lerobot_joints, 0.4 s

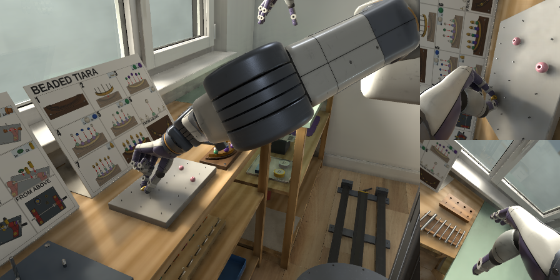R joints 118 77 -92 134 -99 84 -123, 431 -281 356, 0 0 -100, 100 0 0, 96, tips 15 -12 123, 21 106 124, 4 106 125, -13 107 122, -28 104 102. L joints 68 64 -102 108 16 -46 42, 551 335 35, 25 43 -87, -86 51 0, 1, tips 15 -35 125, 16 -58 126, 6 -44 70, -10 -41 62, -21 -40 56. Torso joints 705. Base. Camera 116 850 475, 41 -80 -44, -89 -45 -1
{"right_j1.pos": 117.6, "right_j2.pos": 77.5, "right_j3.pos": -91.7, "right_j4.pos": 134.2, "right_j5.pos": -99.1, "right_j6.pos": 83.6, "right_j7.pos": -122.8, "right_grip.pos": 100, "right_thumb_x.pos": 14.9, "right_thumb_y.pos": -12.0, "right_thumb_z.pos": 123.1, "right_index_x.pos": 21.1, "right_index_y.pos": 105.7, "right_index_z.pos": 124.2, "right_middle_x.pos": 3.9, "right_middle_y.pos": 106.3, "right_middle_z.pos": 125.3, "right_ring_x.pos": -12.5, "right_ring_y.pos": 106.7, "right_ring_z.pos": 121.6, "right_little_x.pos": -28.1, "right_little_y.pos": 104.4, "right_little_z.pos": 102.2, "left_j1.pos": 68.3, "left_j2.pos": 64.0, "left_j3.pos": -102.2, "left_j4.pos": 108.4, "left_j5.pos": 15.9, "left_j6.pos": -46.2, "left_j7.pos": 42.3, "left_grip.pos": 1, "left_thumb_x.pos": 15.2, "left_thumb_y.pos": -35.2, "left_thumb_z.pos": 124.6, "left_index_x.pos": 16.4, "left_index_y.pos": -58.3, "left_index_z.pos": 126.3, "left_middle_x.pos": 5.9, "left_middle_y.pos": -44.0, "left_middle_z.pos": 70.0, "left_ring_x.pos": -10.2, "left_ring_y.pos": -41.0, "left_ring_z.pos": 61.9, "left_little_x.pos": -21.1, "left_little_y.pos": -40.1, "left_little_z.pos": 55.6, "t1.pos": 705.2, "forward.pos": 0.0, "left.pos": 0.0, "turn_left.pos": 0.0}

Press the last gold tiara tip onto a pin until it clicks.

{"right_j1.pos": 117.6, "right_j2.pos": 77.5, "right_j3.pos": -91.7, "right_j4.pos": 134.2, "right_j5.pos": -99.1, "right_j6.pos": 83.6, "right_j7.pos": -122.8, "right_grip.pos": 100, "right_thumb_x.pos": 14.9, "right_thumb_y.pos": -12.0, "right_thumb_z.pos": 123.1, "right_index_x.pos": 21.1, "right_index_y.pos": 105.6, "right_index_z.pos": 124.3, "right_middle_x.pos": 3.9, "right_middle_y.pos": 106.3, "right_middle_z.pos": 125.3, "right_ring_x.pos": -12.6, "right_ring_y.pos": 106.7, "right_ring_z.pos": 121.6, "right_little_x.pos": -28.1, "right_little_y.pos": 104.3, "right_little_z.pos": 102.2, "left_j1.pos": 66.9, "left_j2.pos": 63.1, "left_j3.pos": -102.0, "left_j4.pos": 108.9, "left_j5.pos": 11.6, "left_j6.pos": -49.2, "left_j7.pos": 44.1, "left_grip.pos": 0, "left_thumb_x.pos": 15.1, "left_thumb_y.pos": -39.0, "left_thumb_z.pos": 123.3, "left_index_x.pos": 16.8, "left_index_y.pos": -54.9, "left_index_z.pos": 125.4, "left_middle_x.pos": 5.8, "left_middle_y.pos": -44.0, "left_middle_z.pos": 69.9, "left_ring_x.pos": -10.5, "left_ring_y.pos": -41.2, "left_ring_z.pos": 62.6, "left_little_x.pos": -20.6, "left_little_y.pos": -40.2, "left_little_z.pos": 55.5, "t1.pos": 705.2, "forward.pos": 0.0, "left.pos": 0.1, "turn_left.pos": 0.0}
